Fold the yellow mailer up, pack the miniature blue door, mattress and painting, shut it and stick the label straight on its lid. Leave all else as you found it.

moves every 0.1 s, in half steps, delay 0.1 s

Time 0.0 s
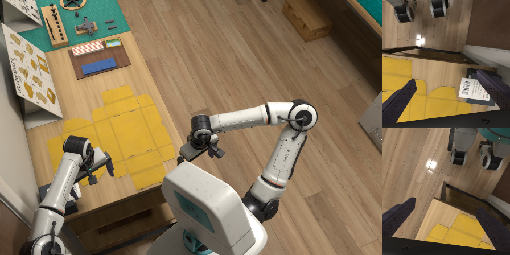C558 R516813406500600500422500437128e590732410 L427805381500600500422500437128e419734307

hold
R500494500 L500494500
R500480500e500482500 L500480500e500482500
R500464500e500464500 L500464500e500464500
R500454500e500456500 L500454500e500456500
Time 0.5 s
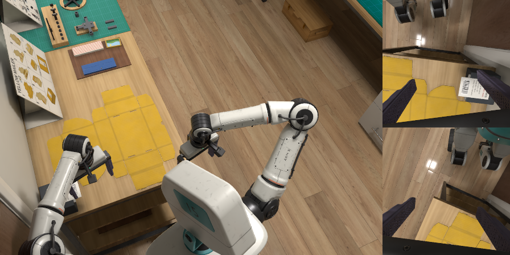C558 R516809406500600500422500437128e590730410 L427802381500600500422500437128e419733307

R500454500e501458499 L500454500e500458500
R500458500e501460499 L500458500e500460500
R500468500e499462501 L500468500e500462500
Re497474503 Le499474501
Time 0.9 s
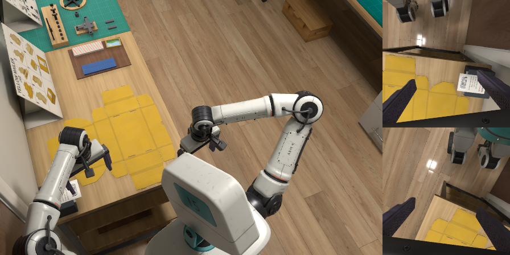C558 R516799406500600500422500437128e590721410 L427792381500600500422500437128e419723307

hold
hold
R500498500 L500498500
hold
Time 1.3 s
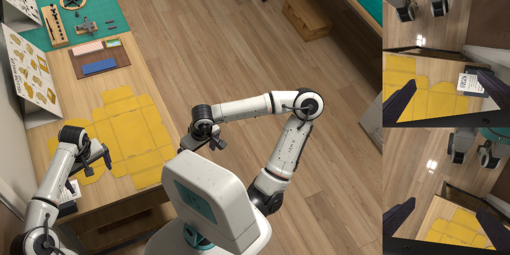C558 R516799406500600500422500437128e590718410 L427792381500600500422500437128e419720307

hold
B500500497
B500500492
B500500486
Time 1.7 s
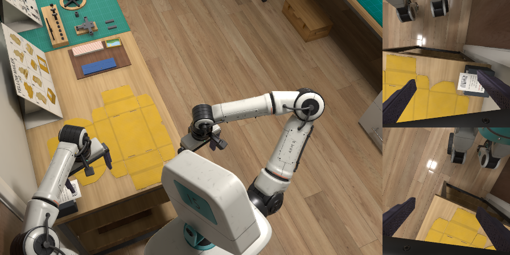C558 R516799406500600500422500438128e590718410 L427791382500600500422500438128e419720307

B500500481
B500500475
B500500469
L502500501 B500500463
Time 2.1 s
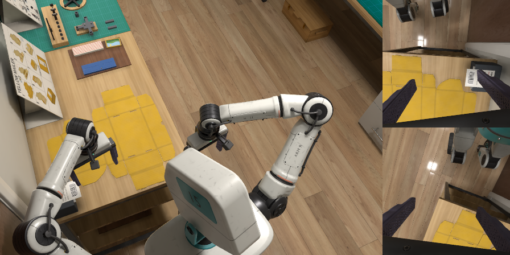C558 R521799406500600500418500442128e595718406 L431791387500600500419500442128e419720313

B500500458
B500500453
R503500499 B500500449
B500500444
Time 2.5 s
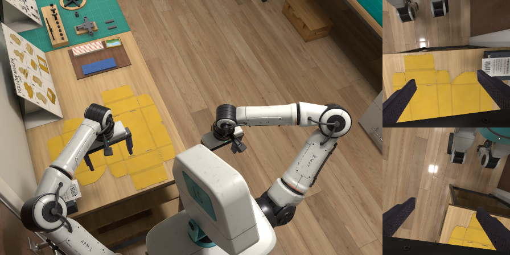C558 R533799406500600500412500453128e607718396 L441791399500600500412500453128e420720327

B500500440
B500500436
L502500501 B500500432
B500500428
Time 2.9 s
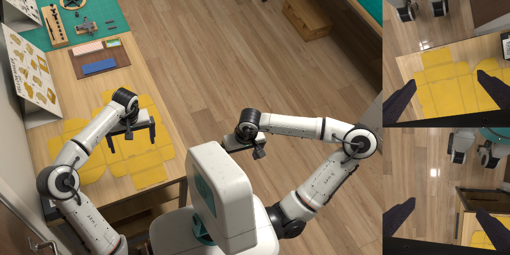C558 R553799403500600500404500473128e621718380 L461791415500600500404500472128e424720347

B500500426
B500500423
B500500421
B500500419
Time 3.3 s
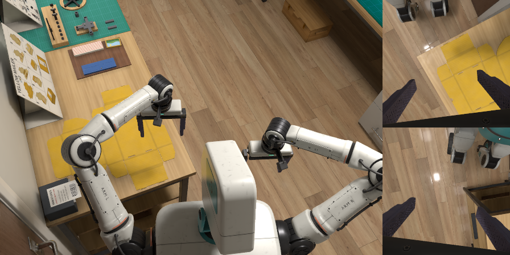C558 R573799394500600500400500496128e634718357 L487791428500600500400500496128e435720370

B500500418
B500500417
B500500417
B500500417
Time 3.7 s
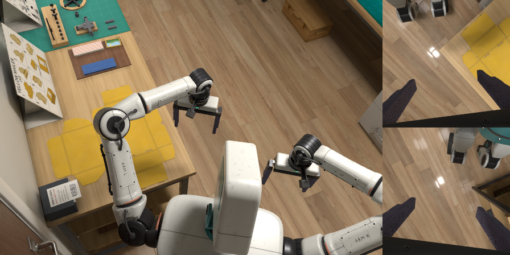C558 R592799380500600500402500522128e642718328 L518791434500600500402500521128e452720391

B500500417
B500500418
B500500419
B500500420
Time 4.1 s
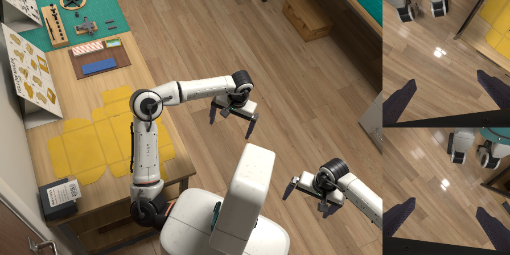C558 R607799361500600500411500546128e642718298 L549791432500600500411500545128e475720408

B500500422
B500500425
B500500428
B500500431
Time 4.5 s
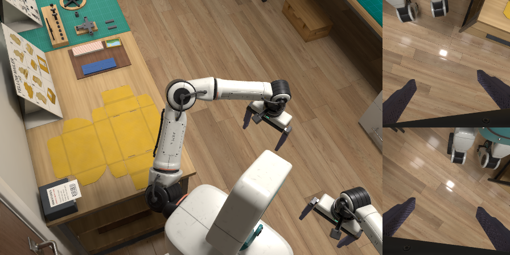C558 R616799340500600500424500566128e635718271 L577791424500600500424500565128e499720417

B500500435
B500500438
B500500442
B500500447
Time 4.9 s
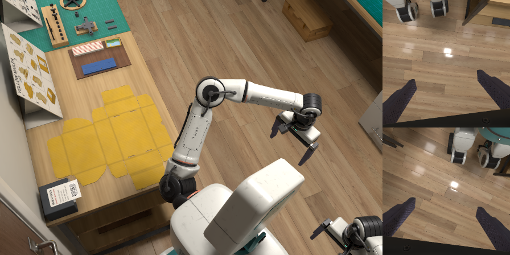C558 R620799322500600500439500579128e624718250 L598791412500600500439500579128e521720421

B500500452
L499500502 B500500457
B500500462
B500500467
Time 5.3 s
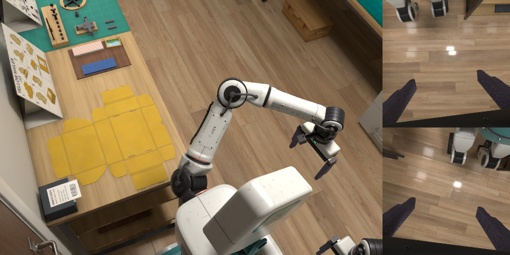C558 R620799309500600500451500587128e613718236 L611791400500600500451500587128e537720421

B500500472
R501500503 B500500478
B500500484
L499500502 B500500490
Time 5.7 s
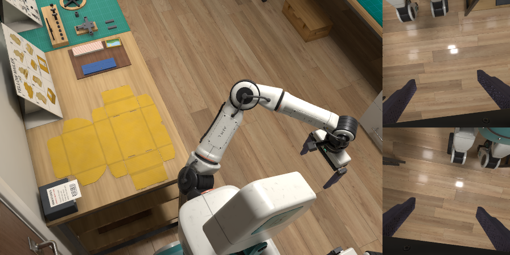C558 R619799301500600500458500591128e606718229 L618791393500600500458500591128e547720419

hold
hold
hold
hold
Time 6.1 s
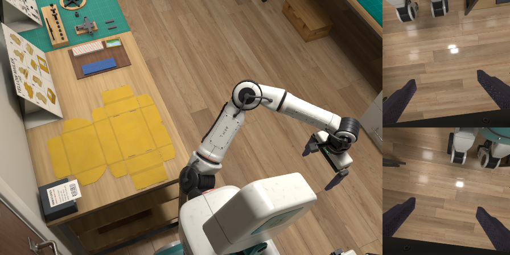C558 R619799300500600500459500591128e605718228 L619791393500600500459500591128e548720419

hold
B501500501
B505500504
B511500509
B518500514
B525500519
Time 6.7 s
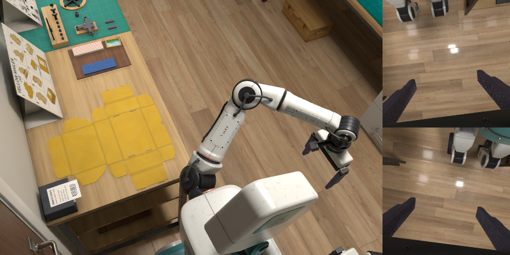C558 R621798302500600500458500591128e608718230 L619791395500600500458500591128e549720420

B531501524
B536501529
R501500503 B541501533
L499500502 B546502537
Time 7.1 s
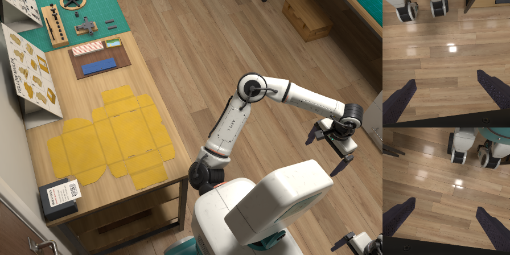C558 R632799313500600500453500588128e625718242 L624791405500600500452500588128e553720427

B551502541
B555502544
B559503547
B562503550
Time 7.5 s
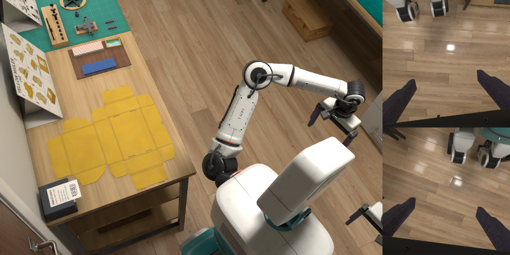C558 R653799339500600500441500581128e653717265 L632791429500600500441500581128e558720440

L500502503 B565503553
B567503554
B569504555
B571504556
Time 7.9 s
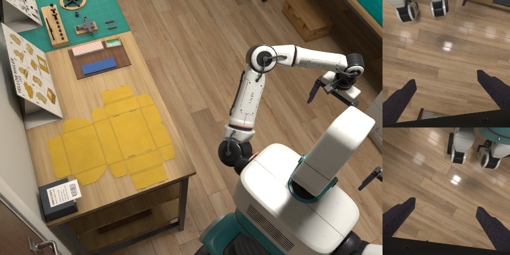C558 R672799373500600500429500570128e685717300 L638791458500600500429500570128e562720457

B571504557
B571504557
B570504557
R498500501 B569503556
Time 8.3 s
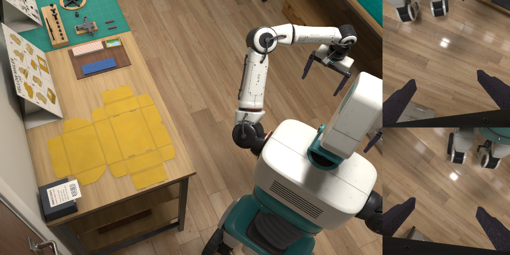C558 R687799413500600500418500557128e712717344 L638791491500600500417500556128e564720477

B568503555
B566503553
B563503550
B560503548
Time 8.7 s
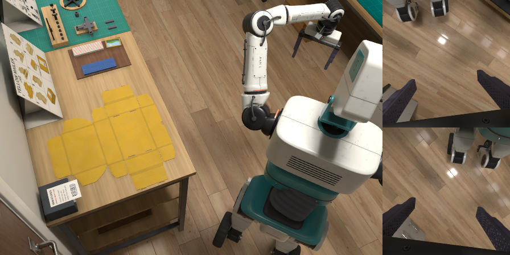C558 R695799454500600500409500542128e731717390 L633791522500600500409500541128e562720496

B556503545
B551502542
B547501538
B542501534
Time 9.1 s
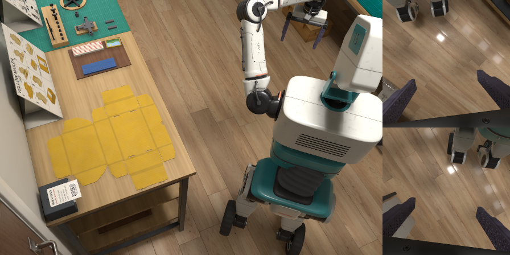C558 R695799488500600500404500528128e741717430 L624791547500600500404500528128e558720511

B537501529
B531501525
B526500520
L502498498 B520500516
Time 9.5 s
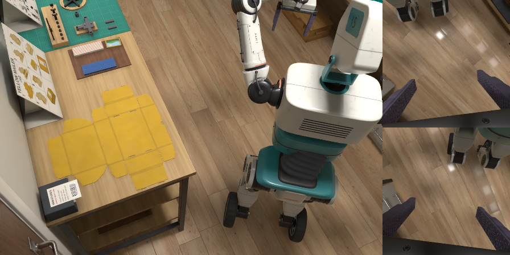C558 R693799511500600500402500519128e744717457 L617791563500600500402500519128e555720520

R502500498 B513500511
B506500506
B502500502
B502500504
